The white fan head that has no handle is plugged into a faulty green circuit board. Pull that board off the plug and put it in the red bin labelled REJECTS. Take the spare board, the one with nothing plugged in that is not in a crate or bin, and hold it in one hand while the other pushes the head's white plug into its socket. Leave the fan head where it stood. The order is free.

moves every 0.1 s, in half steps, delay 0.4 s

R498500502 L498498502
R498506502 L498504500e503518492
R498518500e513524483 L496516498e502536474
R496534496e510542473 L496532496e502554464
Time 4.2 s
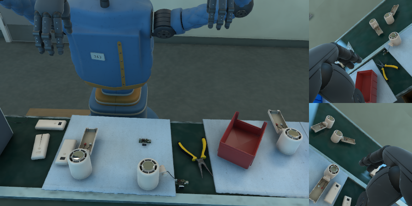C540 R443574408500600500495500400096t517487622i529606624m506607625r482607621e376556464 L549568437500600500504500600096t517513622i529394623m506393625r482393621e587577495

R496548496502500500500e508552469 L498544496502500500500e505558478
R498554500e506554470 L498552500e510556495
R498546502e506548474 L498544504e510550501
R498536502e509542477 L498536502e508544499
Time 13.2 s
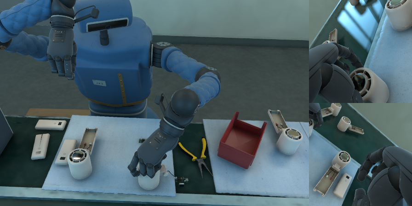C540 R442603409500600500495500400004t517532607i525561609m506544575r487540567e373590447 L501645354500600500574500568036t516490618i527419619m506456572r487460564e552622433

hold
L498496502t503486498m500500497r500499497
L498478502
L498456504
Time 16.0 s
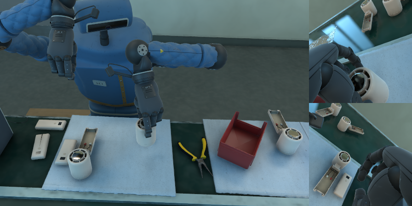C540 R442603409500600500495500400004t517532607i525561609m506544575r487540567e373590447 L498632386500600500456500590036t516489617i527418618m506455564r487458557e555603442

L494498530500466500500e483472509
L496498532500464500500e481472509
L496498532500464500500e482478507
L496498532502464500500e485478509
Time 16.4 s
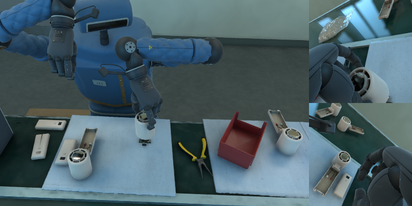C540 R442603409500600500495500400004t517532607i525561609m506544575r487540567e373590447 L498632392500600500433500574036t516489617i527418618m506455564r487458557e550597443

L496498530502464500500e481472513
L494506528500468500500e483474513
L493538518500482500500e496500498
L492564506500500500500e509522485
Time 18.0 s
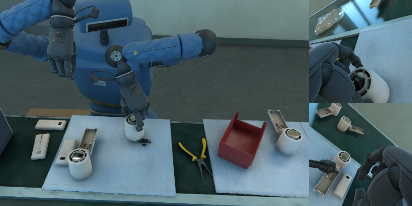C540 R442603409500600500495500400004t517532607i525561609m506544575r487540567e373590447 L488643399500600500442500581036t518489617i527418618m506455564r486457557e546592445

L476502504500536500500
L476504504500536500500
L476502506498536500500
L476502508498534500500
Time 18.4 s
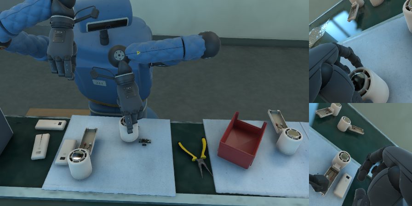C540 R442603408500600500495500400004t517532607i525561609m506544575r487540567e373590447 L483644398500600500467500594036t517489617i527418618m506455564r486457557e549595444

L479502509500534500500
L479502509500536502500
L479500511500536502500
L479500511500536500500
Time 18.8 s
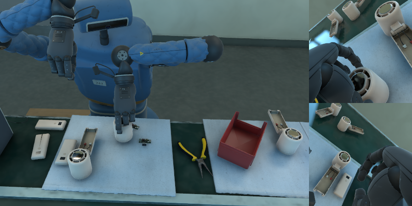C540 R442603409500600500495500400004t517532607i525561609m506544575r487540567e373590447 L478645399501600500493500600036t517489617i527418618m506455564r486457557e552598444

L479500513500534500500
L483500513500530500500
L487500511500526500500
L489504509500520500500
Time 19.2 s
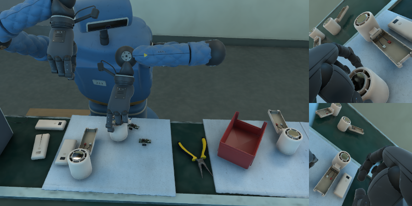C540 R442603409500600500495500400004t517532607i525561609m506544575r487540567e373590447 L474646401500600500521500598036t517489617i527418618m506455564r486457557e555601443

L490506507500514500500
L494502506500508502500
L496502504
hold
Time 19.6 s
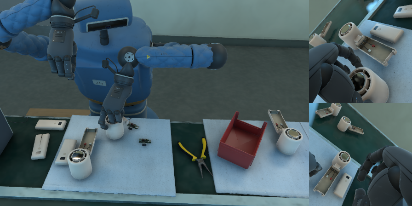C540 R442603409500600500495500400004t517532607i525561609m506544575r487540567e373590447 L471647403500600500540500591036t517489617i527418618m506455564r486457557e556604443

hold
L498502502500500498500t501493500i499507499
Lt500500501i500501500
Lt500501502i500499502
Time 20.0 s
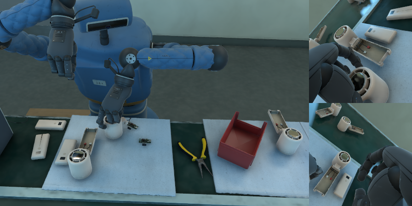C540 R442603409500600500495500400004t517532607i525561609m506544575r487540567e373590447 L470647404499600500544500590036t517489617i527418618m506455564r486457557e557605443

Lt500501502i500499503
Lt500501504i500498504
Lt500501505i500498505
Lt501506504i501495504m500501504r500501504
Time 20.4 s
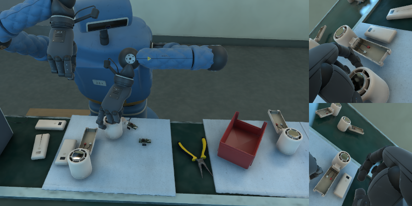C540 R442603409500600500495500400004t517532607i525561609m506544575r487540567e373590447 L470647404500600500544500590039t516491618i527417619m506455564r486457557e557605442

Lt501506502i501493502m500500506r500501505
Lt501505500m500500506r500501505
Lt500505500m500500506r500501505
Li500498500m500501505r500501504
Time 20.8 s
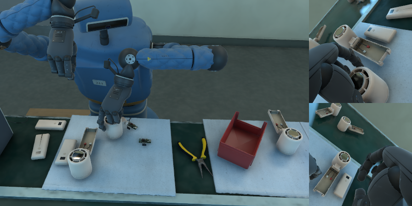C540 R442603409500600500495500400004t517532607i525561609m506544575r487540567e373590447 L470648404500600500544500590043t516493623i527413625m506455564r486457557e557605442

Lm500501504r500501504
L498498502
Lm500500501
hold
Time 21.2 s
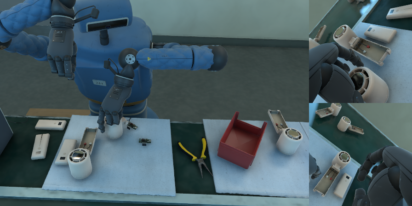C540 R442603409500600500495500400004t517532607i525561609m506544575r487540567e373590447 L470647404500600500544500590052t517500623i528407625m506456572r487459564e557605442

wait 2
L498480502
L500462502e505488510
L506448502502500504500e513486517
L518446501504502508500t500497500i500502500
L538472500511502515500t500493496i499508494
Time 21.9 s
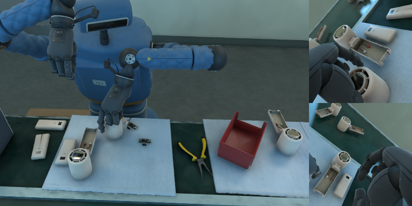C540 R442603408500600500495500400004t517532607i525561609m506544575r487540567e373590447 L470646404500600500544500590053t517501624i528406625m506456574r487459566e557605443

L556500500515504523500t500488489i499512489
L562516500516504525500t500487485i499512485
L562518500516504525500t500490488i499510489
L558516500515504523500t500490493i499510494
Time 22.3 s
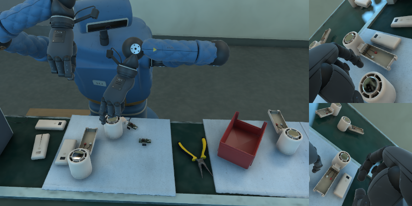C540 R442603409500600500495500400004t517532607i525561609m506544575r487540567e373590447 L475636404493600504545499590048t517498623i528410624m506456574r487459566e562604447

L554514501515504521500t500490497i499510498e551548541
L544512501513504517500t500489499i499510500e538536536
L534510502511502513500i499505500e530528530
L518506501506500508500t500498500i500501500
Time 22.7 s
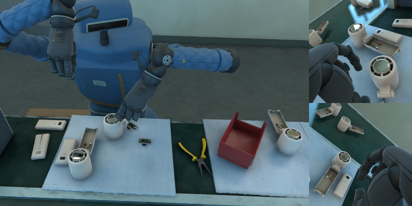C540 R442603409500600500495500400004t517532607i525561609m506544575r487540567e373590447 L488640404475595517548497588026t517483609i527425609m506456574r487459566e576617454

Lt500503499i500503498
Lt500505500i500502500
Lt500498500
L498498502
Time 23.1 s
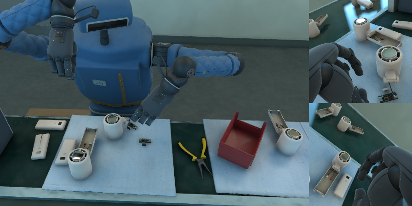C540 R443603408500600500495500400004t517532607i525561609m506544575r487540567e373590447 L496643404465590525550496587012t517473608i526433609m506456574r487459566e582622460

hold
R500504504500496500500 L496506504t501498499i500504499
R506512506498490500500 L492522506500498500500t500499500i500501500
R517522509498482500500 L491540511500496500500t500499499i500502499
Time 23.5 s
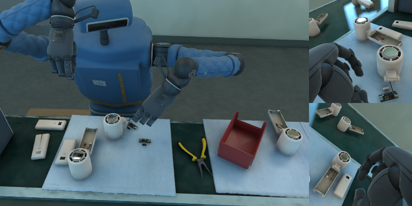C540 R442603409500600500495500400004t517532607i525561609m506544575r487540567e373590447 L496642404465590525550495587012t517474608i526435609m506456574r487459566e582622460

R525530510496472500500 L487554515500494500500t500500501i500498500
R529536512496466500500 L483556517498494500500
R529538512496466500500 L481546517
R529538514496466500500 L485532515
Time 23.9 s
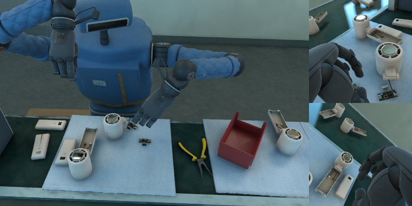C540 R445606409500600499503499400004t517532607i525561609m506544575r487540567e372592446 L495647405465590524548495587008t517472607i525437609m506456574r487459566e583624461

R529538514496466500500 L489520511
R529538512496466500500 L490510507
R529538512496466500500 L494502502500500498500
R529538512498466500500
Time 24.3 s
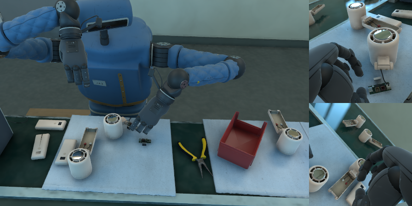C540 R452614412499600496529496404004t517532607i525561609m506544575r487540567e371598442 L492658408464591523546496589009t518472608i526436609m506456574r487459566e584627461

R531538512498466500500
R531538512496466498500
R529538512496466498500
R527536512496468500500
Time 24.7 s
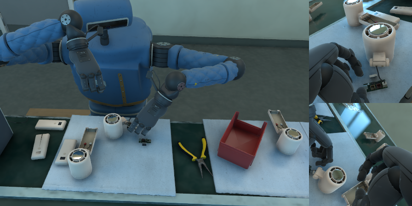C540 R458623414500600493553494415004t517532607i525561609m506544575r487540567e371605438 L491659409465591523546496589009t518472608i526436609m506456574r487459566e583627461

R523530511496472500500
R517522509498480500500
R510516505498486500500
R506508504498492500500
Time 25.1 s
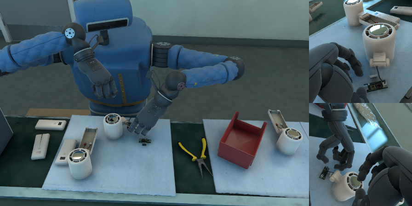C540 R466632416502600490573492432004t517532607i525561609m506544575r487540567e372612435 L491659409465591523546496589009t518472608i526436609m506456574r487459566e583627461

R502504504500496500500
hold
L498500502
hold
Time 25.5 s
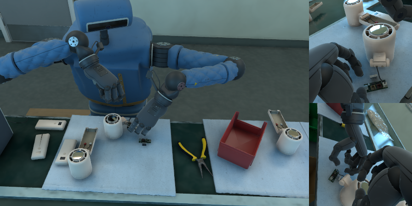C540 R469635417503599489580491441004t517532607i525561609m506544575r487540567e373616434 L491659409465591523546496589009t518472608i526436609m506456574r487459566e583627461

hold
L491512509
L485522513502500502500
L487518511
L492508506
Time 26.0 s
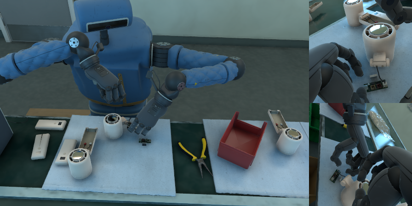C540 R469636417503599489581491441004t517532607i525561609m506544575r487540567e373616434 L491659409465591523546496589009t518472608i526436609m506456574r487459566e583627461

L494502504
hold
L498500502
hold
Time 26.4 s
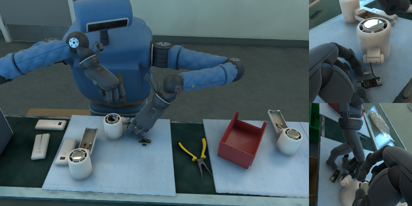C540 R469636417503599489581492441004t517532607i525561609m506544575r487540567e373616434 L489663411464590524546495589009t518472608i526436609m506456574r487459566e583629460

Lt499501500
hold
R498498502
hold
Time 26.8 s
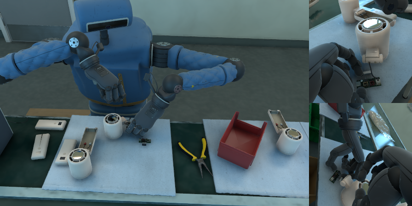C540 R469636417503599489581491441004t517532607i525561609m506544575r487540567e373616434 L488663411464590524546495589009t518471608i526436609m506456574r487459566e583629460

Lt500496500i500504500
L498500502
Li500504500
Lt500498500i500505500
hold
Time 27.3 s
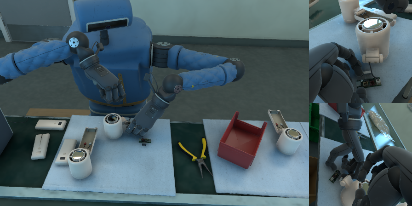C540 R469636417503599489581492441004t517532607i525561609m506544575r487540567e373616434 L488663411464590524546495589009t517472607i526436609m506456574r487459566e583629460

Lt500498500i500505500
Lt500500499i500502499
Lt501492496i500508495m500500498r500500498
Lt502486493i499514491m500500497r500500497
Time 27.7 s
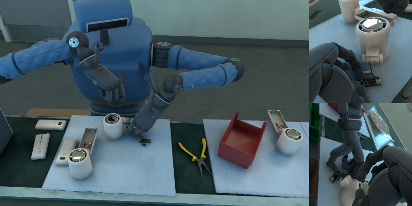C540 R469636417503599489581491441004t517532607i525561609m506544575r487540567e373616434 L488663411464590524546495589003t518468607i525441609m506456574r487459566e583629460

Lt502483492i499515490
L498500502t502485494i499514492m500500497r500500497
R498500502 Lt502484493i499515491m500500497r500500497
R508512503 L502500504498496500500t503482492i499516490m500500497
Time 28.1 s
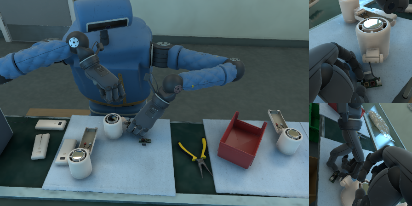C540 R469636417503599489581492441004t517532607i525561609m506544575r487540567e373616434 L488663411464590524546495589003t518469607i525442609m506456574r487459565e583629460

R522526505 L506498506498488500500t503482491i499517488m500500497r500500497e509494517
R539542508500498500500 L515498511500478500500m500500497
R551552509500496498500 L519498513500472500500t503483492i499517489m500500497r500499497
R553558509 L519498513500472498500t502486493i499514491m500500497r500499497
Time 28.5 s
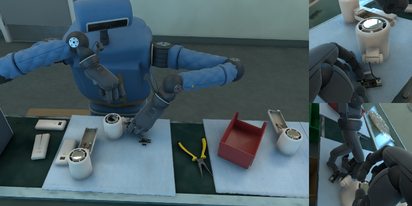C540 R469636417503599489581491441004t517532607i525561609m506544575r487540567e373616433 L488663411464590523546495589002t517468607i525442609m506456570r487459562e584629461

R548558505500498498500 L517498513500474498500t503485492i499515490m500500497
R538550500 L515498511500478500500m500499498r500499498
R526540494 L510498507500484500500t503487493i499513491m500499498
R516528495498500500500 L504500506498490498500t502491496i499509494r500499499
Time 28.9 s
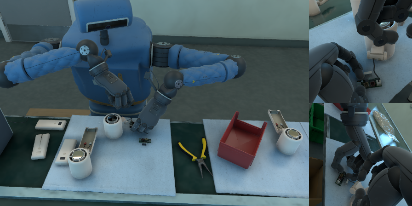C540 R479646418503599490582491443004t517532607i525561609m506544575r487540567e381621431 L492663412461590516530496595002t517468608i525442610m506456566r487459558e586628466

R508516497 L500502504t501492496i499509495
R504506500 L500502504500498500500
L498502502t501492496
Lt502490496i499511494
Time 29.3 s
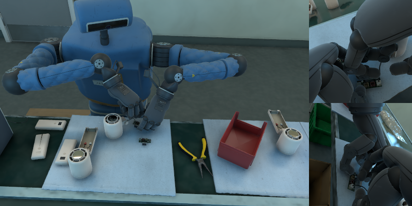C540 R487657417503599490582491443004t517532607i525561609m506544575r487540567e387625430 L495663414459591510515496599003t517468608i525442609m506455563r486458556e588628469

Lt502488494i499512492r500500501
R496500502 Lt502485493i499515490
R496506502 Lt503483492i499516489
R498514502 Lt503482491i499518488
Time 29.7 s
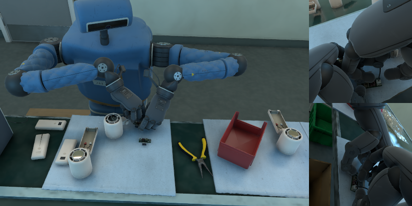C540 R488658417503599489582491443004t517532607i525561609m506544575r487540567e388626430 L496663414459591509513496599003t517468607i525442610m506455563r486457556e588628469

R498512502
R498508500
R498504500
hold
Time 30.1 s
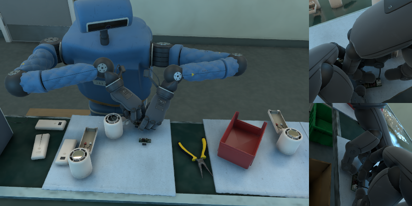C540 R488659417504599489582491443004t517532607i525561609m506544575r487540567e387627429 L496663414459591509513496599003t517468608i525442610m506455563r486457557e588628469

hold
hold
hold
Rt500505500i500495500
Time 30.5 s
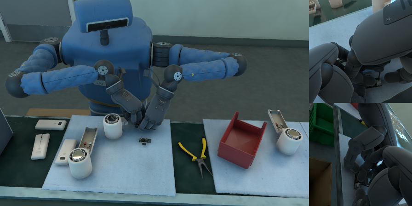C540 R488661417503599489582491443004t517532607i525561609m506544575r487540567e387627429 L496663414459591509513496599003t517468608i525442610m506455563r486457557e588628469

R500500500
R502500500t500505500
Rt500503500i500495500
R500498502t500502500i500495500
Rt500503500
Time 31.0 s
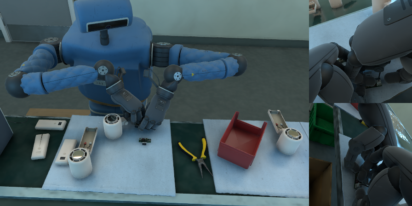C540 R488661417503599489582491443001t517534607i525559609m506544575r487540567e387627429 L496663414459591509513496599003t517468608i525442610m506455563r486457557e588628469

Rt500501499i500498499
Rt501506497i500494496m500500498r500500498
Rt501509495i499491494m500500497r500500497
hold
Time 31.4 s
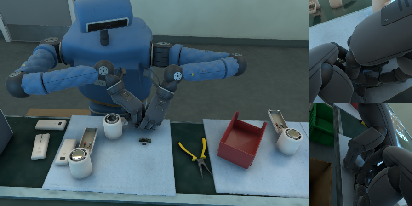C540 R488661417504599489582491443000t517537608i525554610m506544575r487540567e388627429 L496663414459591509513496599003t517468608i525442610m506455563r486457557e588628469

Rm500500497r500500497 L498504502
Rm500500497r500500497 L498508502
Rm500500497 L498512502
Rm500500497r500500497 L498516502
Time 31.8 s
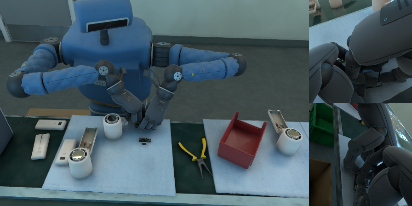C540 R488661417504599489582491443000t517537608i525554609m506544573r487540565e388627429 L496663414459591509513496599003t517468608i525442610m506455563r486457557e588628469

R498498502 L498516502
R498496502m500500497r500500497
R500492502 L498516502
R500490502m500500497r500501498
